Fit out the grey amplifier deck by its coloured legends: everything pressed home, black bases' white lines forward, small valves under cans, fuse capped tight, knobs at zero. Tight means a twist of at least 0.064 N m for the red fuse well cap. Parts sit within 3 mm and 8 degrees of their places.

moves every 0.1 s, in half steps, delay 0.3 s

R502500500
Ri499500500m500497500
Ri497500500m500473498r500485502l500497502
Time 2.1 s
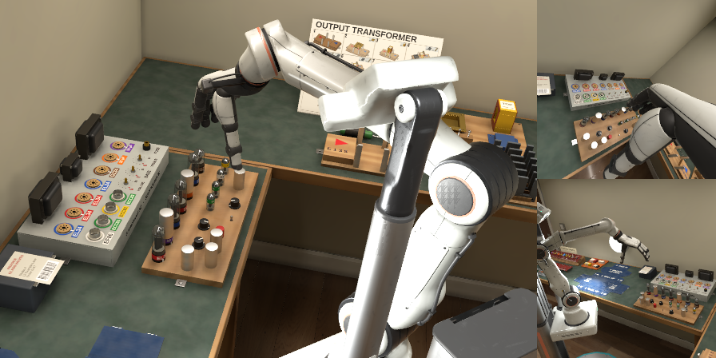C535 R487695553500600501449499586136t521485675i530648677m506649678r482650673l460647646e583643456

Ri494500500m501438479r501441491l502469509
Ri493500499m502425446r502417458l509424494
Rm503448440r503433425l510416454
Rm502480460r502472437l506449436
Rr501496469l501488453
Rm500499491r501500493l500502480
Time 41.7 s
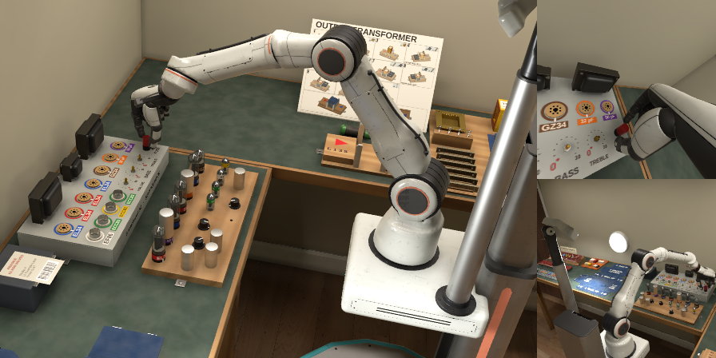C535 R436765661498600504435496576020t521537676i522596678m509562604r486558591l469556584e550662596

R502498502500466502500
R502498500500468502500
R502498500498468502500
R502498502498464502500
R502498502498462502500
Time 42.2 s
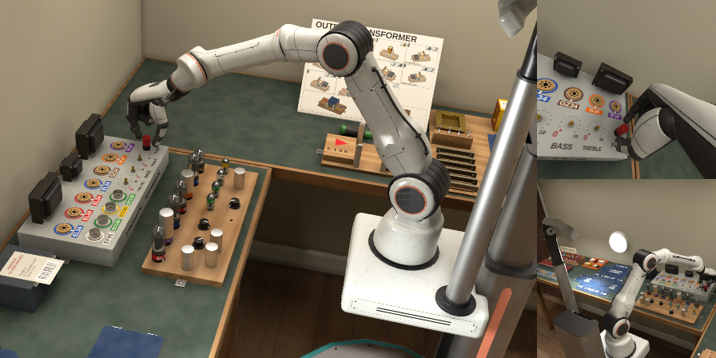C535 R436765661496600503412495548020t521537676i522596678m509562605r486557594l469556584e553661600

R502498500498456502500
R500498500498450502500
R500498502500444502500
R500498502498436502500
R502498500498432500500
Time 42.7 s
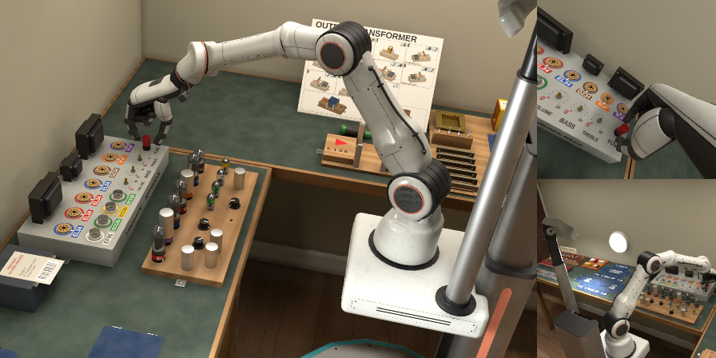C535 R436765661496600502401495510020t521537676i522596678m509562605r486557594l469556584e552666608

R502500500498432500500
R502500500496440500500
R502500500496454500500
R502500500498470500500
R504500498498486500500
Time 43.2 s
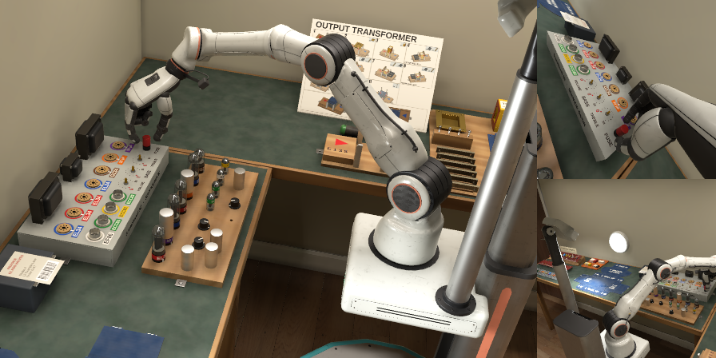C535 R436765661495600500410496456020t521537676i522596678m509562605r486557594l469556584e546679617

hold
hold
hold
R500498498t500503500i500496500
Rt500505500i500495500
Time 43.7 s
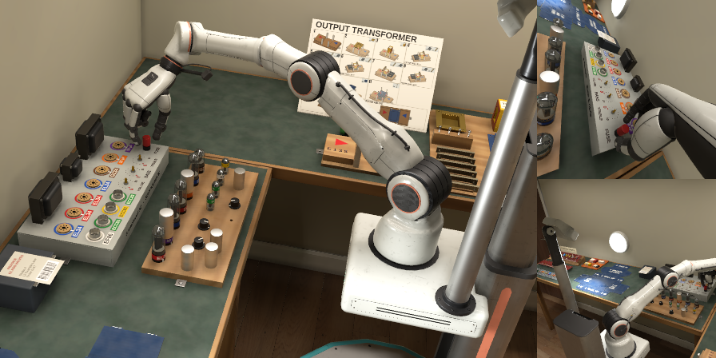C535 R436766661496600498423495436020t521537676i522596678m509562605r486557594l469556584e541691623

R500498498500502500500i500495500
Rt500504500i500495500
Rt500504500i500495500
R502498500500502500500i500495500
Rt499504500i500495500
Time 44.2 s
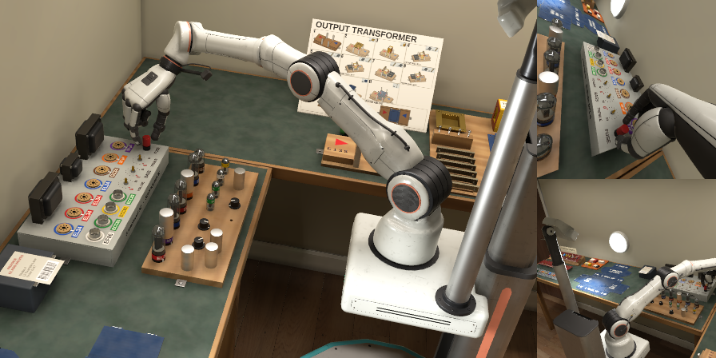C535 R436766661496600498423495437014t522542676i522592678m509562605r486557594l469556584e541691623

R502498498500504500500t500504500i500499500
R502498498500514500500t500499500i500498499
R502496498500526500500t500504499i501492498m500500499r500500499l501500499
R502496498502542500500t501510497i502487496m500499495r500500496l501501496
R502496498502558502500t502515496i503484495
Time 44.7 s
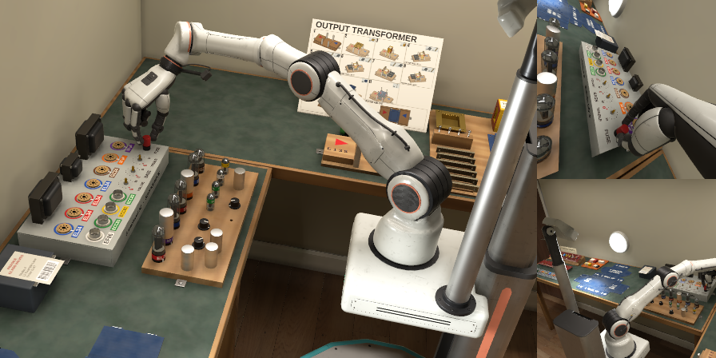C535 R436766661496600497422495438007t521546677i522587679m509562605r486557594l469556584e541690623

R504496498502566502500m500500495r500500496l501501496
R504496498502568500500m500500495r500500496l501501497
R504496498502562500500r500500496l500501497
R504496498504556500500m500500496r499501496l500501497
R502496496504548500500m500500496r499501496l500501497
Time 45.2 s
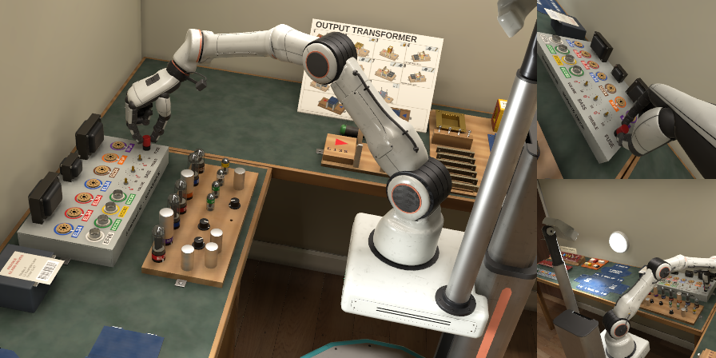C535 R436766661496600498403495478004t521547676i523585678m509561600r486557589l470557580e548673614

R502496498502542500500
R502496498502538500500t503513496m500500496r500501496l500501497
R502496498502534498500
R502496496502532498500m500501497r500502498
R502496496502532500500
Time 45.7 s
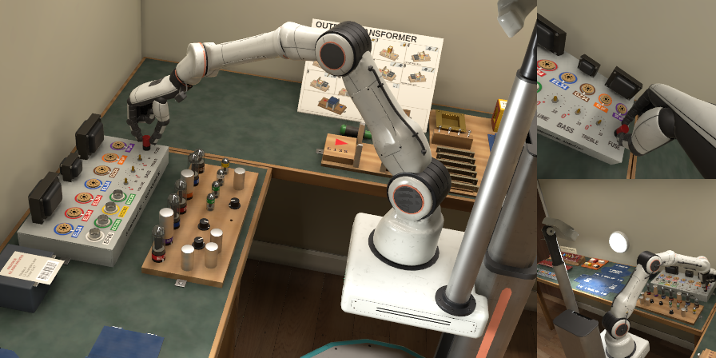C535 R436766661495600500404495528004t521548676i523585678m509562594r486558583l469559575e553663605

R502496496502532500500t503513496i501485495m500502498r499502499l500500499
R502496498502534498500
R502496498502536498500
R502496498502542498500
R502496496502550498500
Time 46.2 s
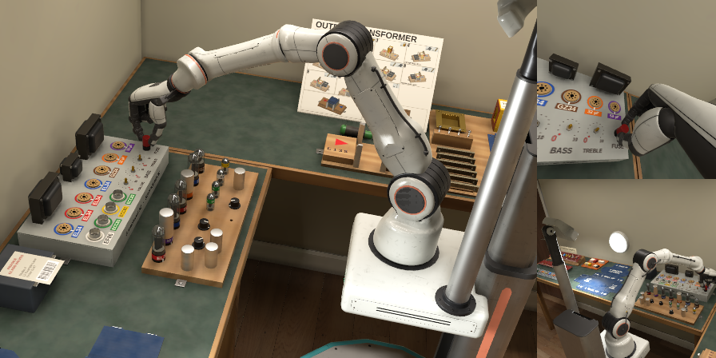C535 R436766661495600502418495557005t521548676i523585678m509563590r486560580l469559573e553661600

R500496496502558498500
R500496498502564498500
R502496498502568498500
R500496498500568498500
R500496498500570496500
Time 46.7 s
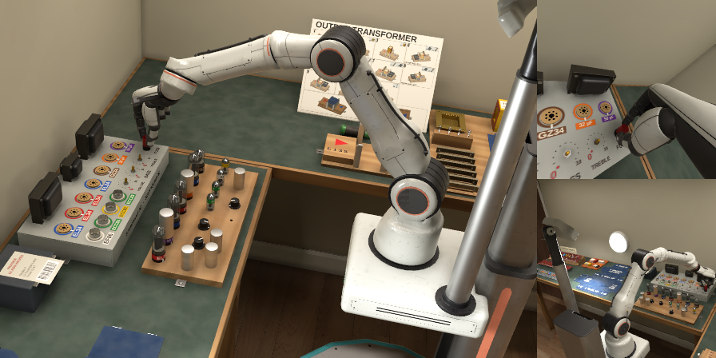C535 R436766661496600503450495586005t522548676i522585678m509564589r485560580l468559572e548663595

R500496498500568496500
R500496498500562498500
R502496498500548498500
R502496498500532498500
R502496496500516498500
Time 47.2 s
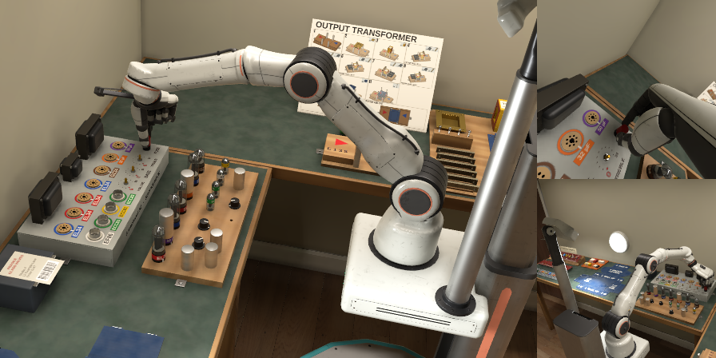C535 R436766661499600504512496599006t522547676i522585678m509564589r485560580l468559572e534678594

hold
hold
R502496498500498500500t502510497i502490497
R502498498t500503499i500497499
R502498498500498500500t500499500i500501500
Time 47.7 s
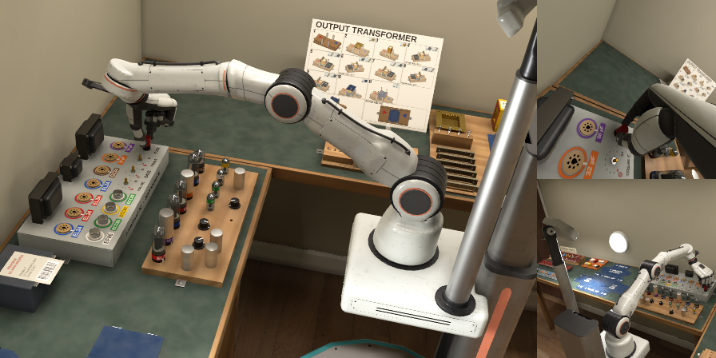C535 R436766661501600504538496593006t522547676i522585678m509564589r485560580l468559572e526690595

R502498498500496500500t500499500i500501500
R502498498500486500500t500498500i500501500
R502498498500474500500t500498500i499502500
R504496500500456500500t500494500i499506499m500500503r500499502l500499502
R504496500500440500500t500493500i499509499m500498507l501498505
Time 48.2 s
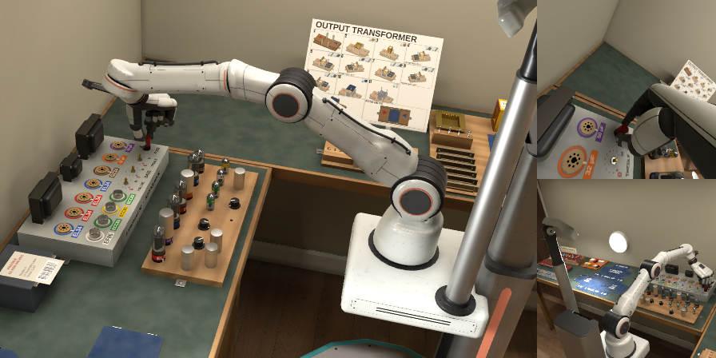C535 R436766661501600505536495593008t522546676i522587678m509564589r485560580l468559572e527689595

R504496500500434502500i500507500m500496508r500498509l502496506
R504496498500430502500i500503500m499500507r500498506l501499505
R504496498500430502500m499501506r500499503l500500505
R504496500500432504500i500499500m500501505r500500503l500501504
R504498502498438504500r500500503
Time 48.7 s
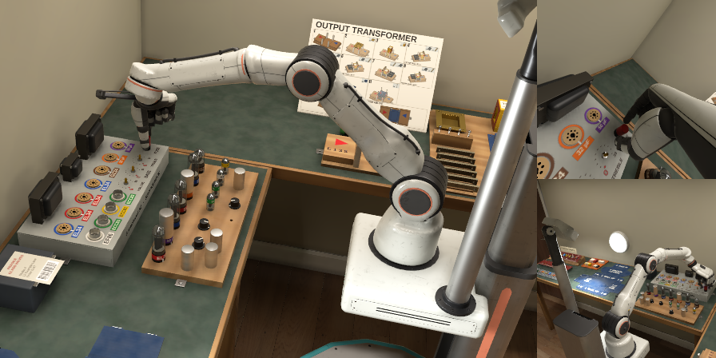C535 R436766661500600505491495599019t522538676i521596678m509562595r486559584l469557577e538672594

R504498502498444502500m500500503r500500503l501500502
R502496502500450502500m500500503r500500503l501499501
R502496502500458504500r500500503l501499501
R504496502498464504500m500500502l501499501
R504496502498466502500
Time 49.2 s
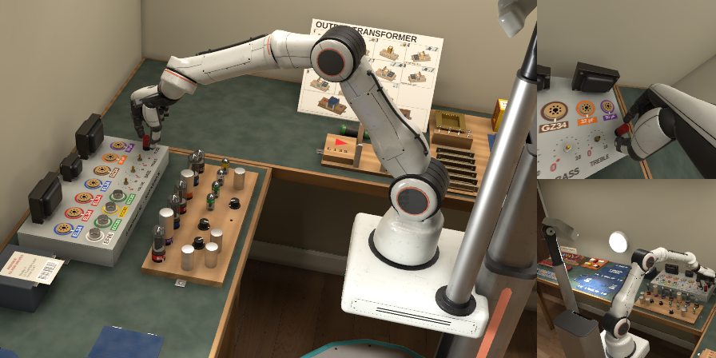C535 R436766661498600504435496576020t522538676i522596678m509562602r486558590l469557583e550662596

R502496502500466502500
R502498502500468502500r500500501
R502498500498468502500
R502498502498464502500
R502498502498460502500
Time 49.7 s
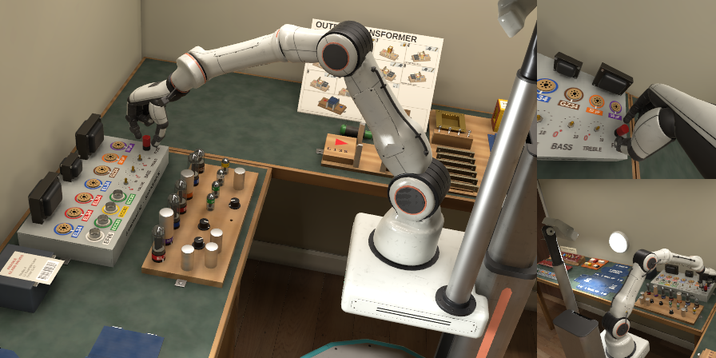C535 R436765661496600503412495548020t522538676i522596678m509562605r486558593l470556584e553662600

R502498502498456502500
R502498500498450502500
R502498500498444502500
R500498500498436502500
R500498502498432500500
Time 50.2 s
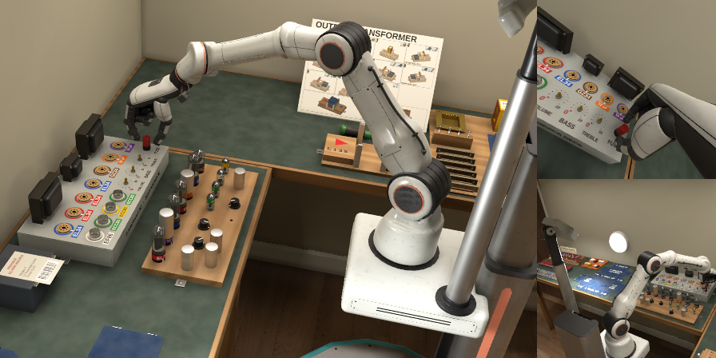C535 R436766661496600502401495514020t522538676i522596678m509562605r486557594l470555584e552665606

R502500500498432500500
R504500500496440500500
R504500500496456500500
R502500500498470500500
R502498498498486500500
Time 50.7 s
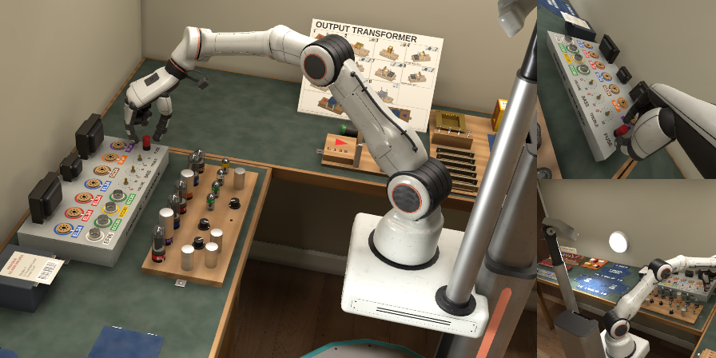C535 R436766661495600500410496456020t522538676i522596678m509562605r486557594l470555584e545679618

hold
hold
hold
Rt500503500i500497500
Rt500504500i500496500
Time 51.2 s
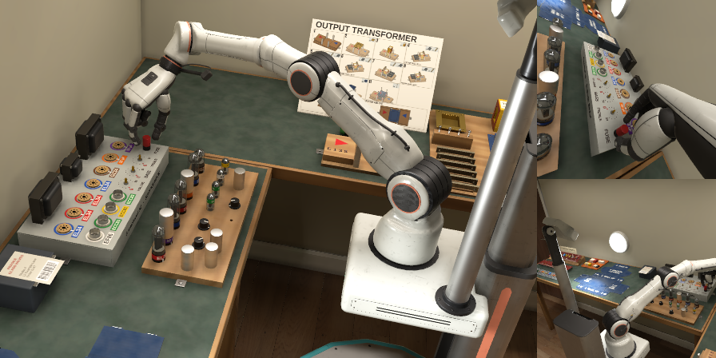C535 R436766661496600498423495436020t522538676i522596678m509562605r486557594l470555584e541691623

Ri500496500
R502498498500502500500t500503500i500496500
Rt500503500i500496500
R502498498500502500500t499503500i500496500
Rt499503500i500495500
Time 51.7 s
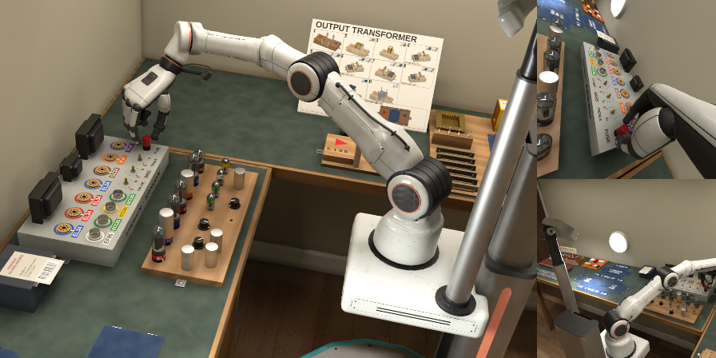C535 R436766661496600498423495436015t522541676i522593678m509562605r486557594l470555584e541691623

R502496498500504500500t499503500i500495500
R502496498500514500500t500503500i500495500
R502498498500526500500t500503501i500501500
R502498498502544500500t501502500i501496499
R502498498502558500500t501507498i501490497m500500497r500500497l500500498
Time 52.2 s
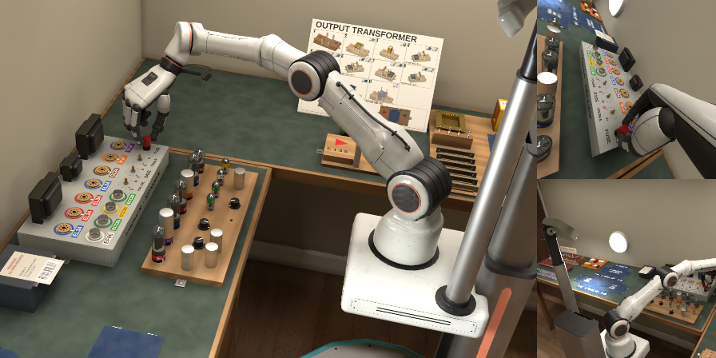C535 R436766661496600497422495438007t521546676i522587678m509562605r486557594l470555584e541690622

R502496496502566502500t502512495i502485495m500499495r500500496l501500496
R502496496502566502500t502513496i502484495r500500496l501501496
R504494497502562500500t502514496m500500495r500500496l501501496
R504496498502554500500m500500495r500500496l501501496
R502496498504548500500m500500496r500501496
